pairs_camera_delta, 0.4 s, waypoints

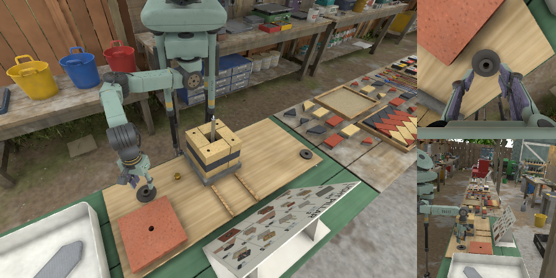R -247 167 726, -1 71 71, -97 -17 16, 52. Base. Camera 715, 1 -71 -70

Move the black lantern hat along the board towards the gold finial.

position x=+0 y=+35 z=+31 rotation rx=-0.8 ry=+0.1 rz=+0.1 grip=+1 | base forward=+0 left=+0 turn_left=+0.0
